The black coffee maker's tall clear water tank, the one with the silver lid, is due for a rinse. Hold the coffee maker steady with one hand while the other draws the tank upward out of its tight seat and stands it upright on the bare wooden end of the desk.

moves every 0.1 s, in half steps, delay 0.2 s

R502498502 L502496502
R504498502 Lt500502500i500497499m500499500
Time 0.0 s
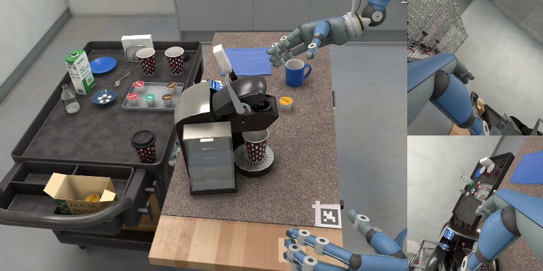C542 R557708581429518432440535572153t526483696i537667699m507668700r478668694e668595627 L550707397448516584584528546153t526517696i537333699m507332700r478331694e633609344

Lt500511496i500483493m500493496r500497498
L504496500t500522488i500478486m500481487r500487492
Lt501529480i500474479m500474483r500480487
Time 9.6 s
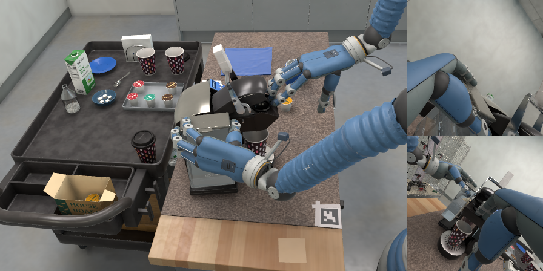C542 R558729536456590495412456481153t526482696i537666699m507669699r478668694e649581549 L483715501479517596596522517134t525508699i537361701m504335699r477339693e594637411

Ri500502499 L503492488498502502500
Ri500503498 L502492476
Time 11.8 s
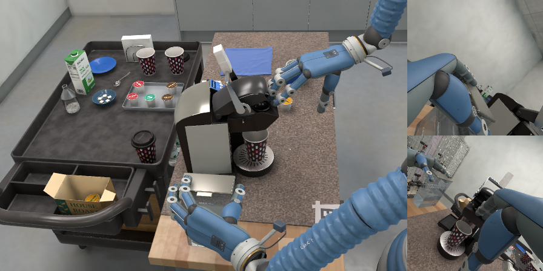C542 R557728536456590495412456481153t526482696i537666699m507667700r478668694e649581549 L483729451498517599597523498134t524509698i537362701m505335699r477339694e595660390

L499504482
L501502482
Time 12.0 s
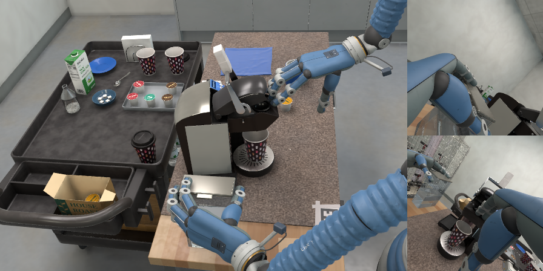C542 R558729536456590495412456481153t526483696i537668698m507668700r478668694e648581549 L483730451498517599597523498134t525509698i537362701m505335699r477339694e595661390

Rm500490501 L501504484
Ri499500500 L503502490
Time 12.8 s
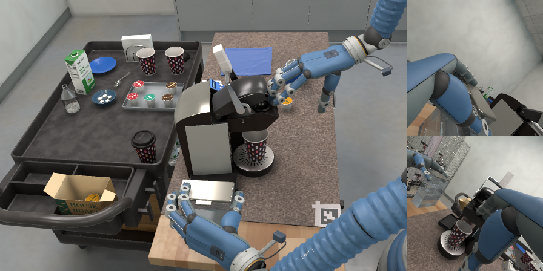C542 R558729536456590495412456481153t526482696i537669698m507669699r478668694e648581549 L482732447498516599597524498135t527509699i538361701m506335699r477340694e596666389

Ri500496501 Lt498479504m505524501
Ri500494502m501488502
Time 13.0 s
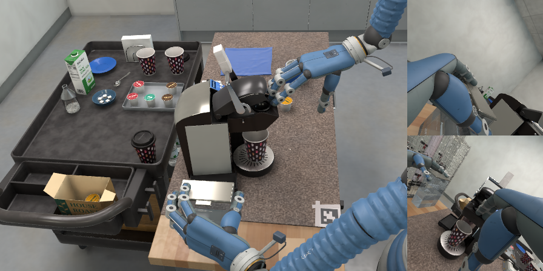C542 R558729536456590495412456481153t526482696i537668698m507669699r478668694e648581549 L482732447498516599597524498135t527509699i538361701m506335699r477340694e596666389

Ri500493503
L504496502t499481504i497502500m503516501r501507501
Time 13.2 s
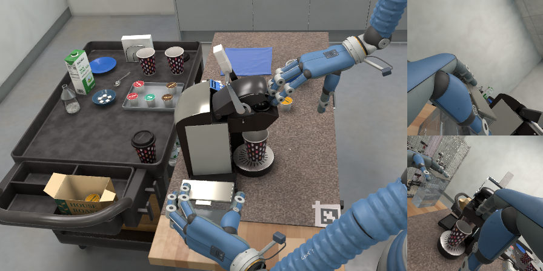C542 R558729536456590495412456481153t526482696i537668698m507668699r478668694e648581549 L482732447498515599597524498138t526512698i537361701m505335699r477339694e596667389

R508512501i500497501 L504498502t500492502i499501500m502509501r500503501
R508508501i501498501 L504502500496500500500t500501500i500499500m500499500r500499500
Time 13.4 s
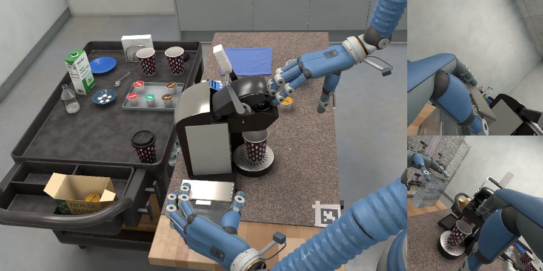C542 R557729536456590495412456481153t526482696i537667698m507668699r478668694e648581549 L482732447498515599597523499138t526512698i537361701m505335700r477339694e596666389

R506504500i501499500 Lt500502499i500498500m501498500r500498500
R506500500i501500500 L504502500t500503499i500497500m501497499r500497500
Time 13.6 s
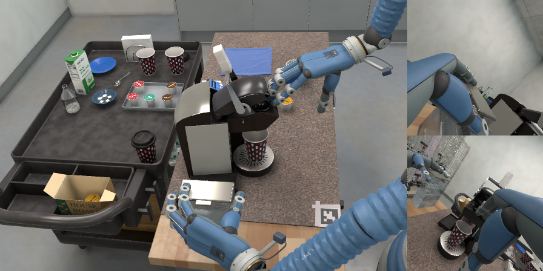C542 R558728536456590495412456481153t526482696i537665699m507667700r478668694e648581549 L482732447498515599597524499138t526512698i537360701m505334700r477339694e596666389

R506492500m500490502 L504500500t500503499i499495500m501497498r500496500
R506484500i501500500 L504500498t500510496i499480500m501490495r501490498
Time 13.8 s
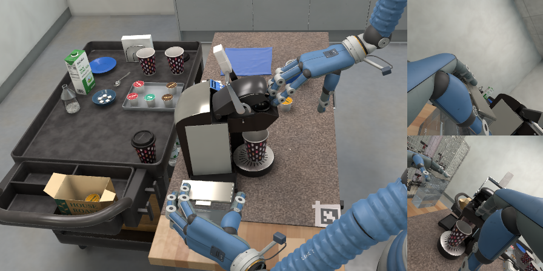C542 R558728536457590495412457481153t526482696i537666699m507667700r478668694e649581549 L482732447498515599597524498141t526513698i538360701m505333700r477338694e596666389

R512478503i500501500m500492501 L503496488498500498500t500515491i498467493m501489491r501487494
R520472506m500495500 L500492474t506521488i498453480m501484488r501482489
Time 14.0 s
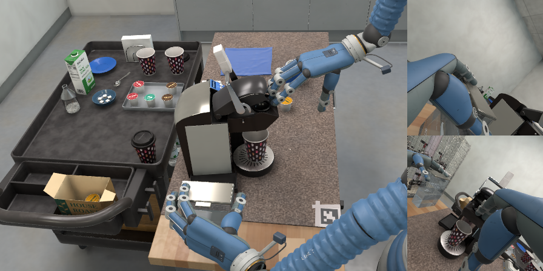C542 R558728536458591495411458481153t526482696i537666699m508666700r478668694e650580549 L482732447498516599597524498144t526515697i538358701m506331699r477335694e596666389

R531464511m500499500 L500484456t499514491i499472484m501488491
R541458517m500506499 L501476438t499506496i500488491m500493496r500491494
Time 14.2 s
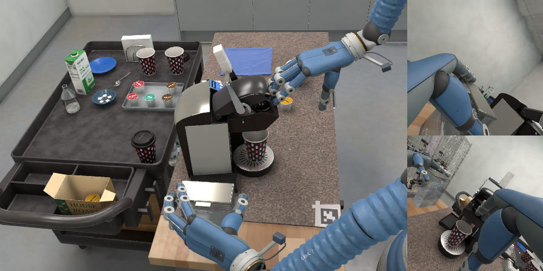C542 R558726536459591496411459481153t526482696i538666699m507661701r478668694e652578549 L482733446498516599597523498153t527522694i537337700m506324694r477328692e596666389

R548458526m500508499 L504470424i501503499m500500501r500497498
R551460534m500507499 L509462416i501505502m500502503
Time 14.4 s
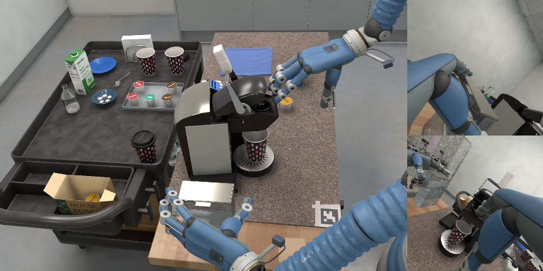C542 R560724537461592496410460481153t526482696i537667699m507659701r478668694e655575550 L481732443498516599597523498153t530535686i536312687m507314687r478317684e596666388

R555464539m500504499 L515454415m500502502
R557466543 L521450415
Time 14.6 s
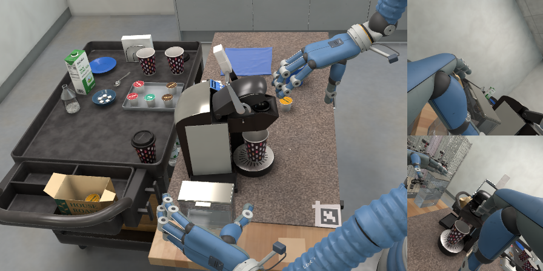C542 R564720538460592496410460481153t526482696i537667699m507664700r478668694e658572551 L481730437498517599597523498153t527535686i536313686m507313686r478314682e597666385

R553472540 L526446428
R545476536 L527450440
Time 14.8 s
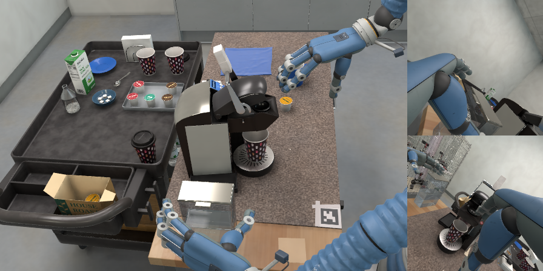C542 R568717541460592496410460481153t526482696i537667699m507667700r478668694e662569554 L482727430498517599597523498153t527535685i537316687m507314688r478314682e598665382

R536482527 L525458458
R526486520 L522468472
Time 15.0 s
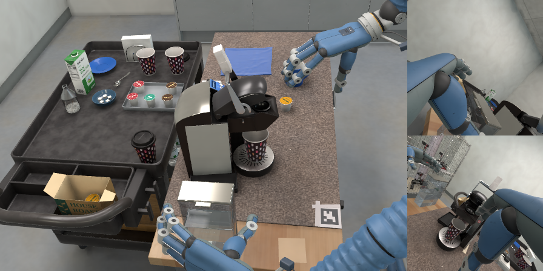C542 R573715545460592496410460481153t526482696i537667699m507667699r478668694e666566558 L483723423497517599597523499153t527535685i537316687m507315688r478314682e599661378

R517490513 L515480485
R509494509
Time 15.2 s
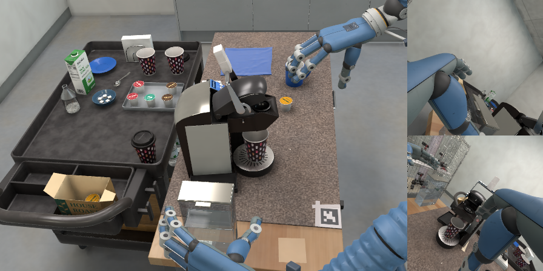C542 R576713547460592496410460481153t526482696i537667699m507668699r478668694e668564560 L485719418497517599597523499153t527535685i537316687m507315688r478314682e600657375

hold
hold
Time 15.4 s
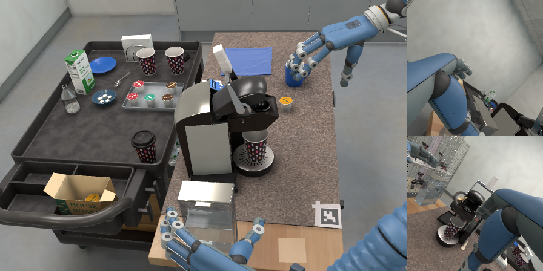C542 R577713548461592496410460481153t526482696i537667699m507668699r478668694e670564562 L487718416497517599597523499153t527535685i537316687m507315688r478314682e600654374

L504494502
hold
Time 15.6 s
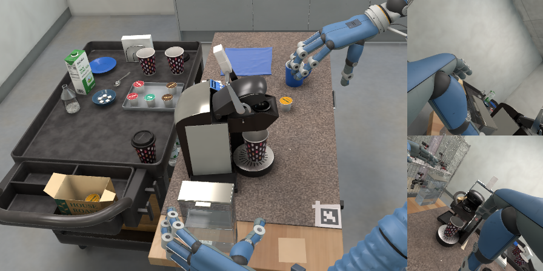C542 R578712549461592496410461481153t526482696i537667699m507668699r478668694e670563562 L487718416498517599597523499153t527535685i537316687m507315688r478314682e601654374

hold
hold
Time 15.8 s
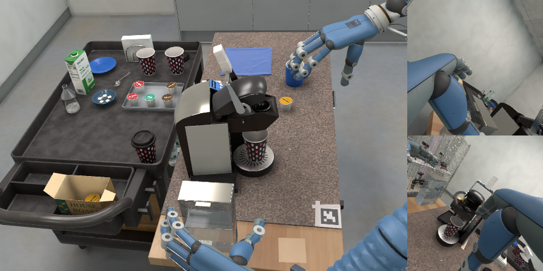C542 R577712549461592496410461481153t526482696i537667699m507668699r478668694e670563562 L487717416498517599597523498153t527535685i537316687m507315688r478314682e601655374

hold
L506494502
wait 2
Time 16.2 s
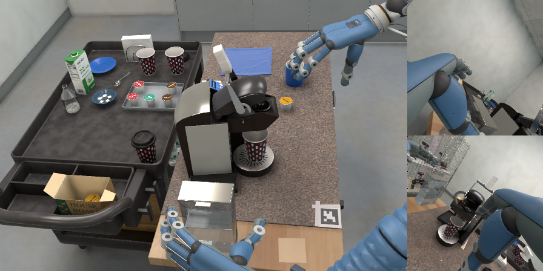C542 R578712549461592496410461481153t526482696i537667699m507668699r478668694e670563562 L487717416498517599597523498153t527535685i537316687m507315688r478314682e601655374

hold
hold
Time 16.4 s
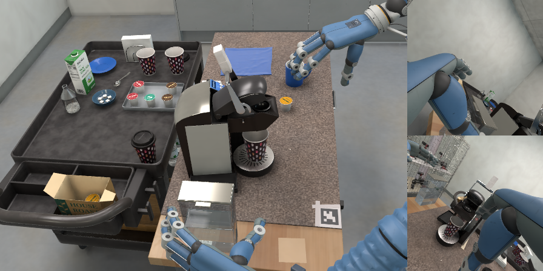C542 R578712549461592496410461481153t526482696i537667699m507668699r478668694e670563562 L487717416498517599597523498153t527535685i537316687m507315688r478314682e601654373

hold
hold
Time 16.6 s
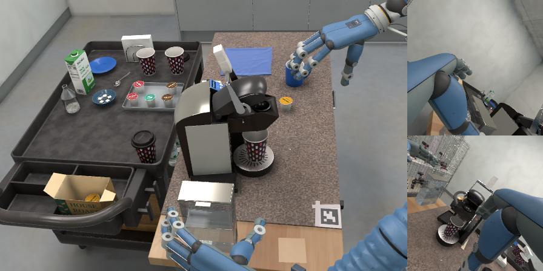C542 R578712549461592496410461481153t526482696i537667699m507668699r478668694e670563562 L487717416498517599597523498153t527535685i537316687m507315688r478314682e601654373

hold
hold
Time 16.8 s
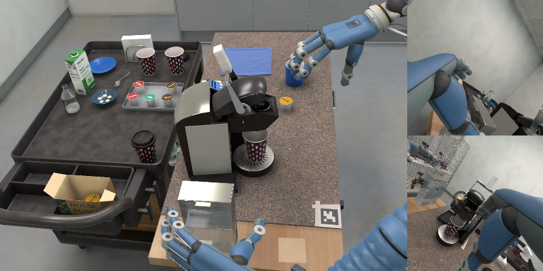C542 R578712549461592496410461481153t526482696i537667699m507668699r478668694e670563562 L487717416498517599597523498153t527535685i537316687m507315688r478314682e601654373

hold
hold
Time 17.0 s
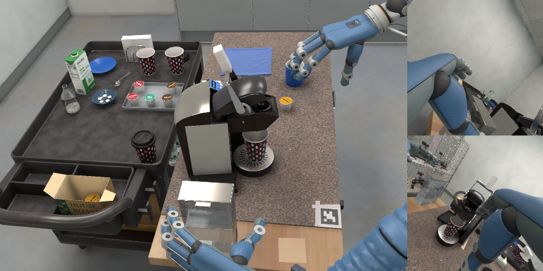C542 R578712549461592496410461481153t526482696i537667699m507668699r478668694e670563562 L487717416498517599597523498153t527535685i537316687m507315688r478314682e601654373

hold
hold
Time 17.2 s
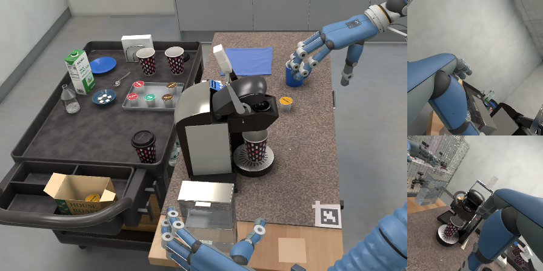C542 R578712549461592496410461481153t526482696i537667699m507668699r478668694e670563562 L487717416498517599597523498153t527535685i537316687m507315688r478314682e601654373

done
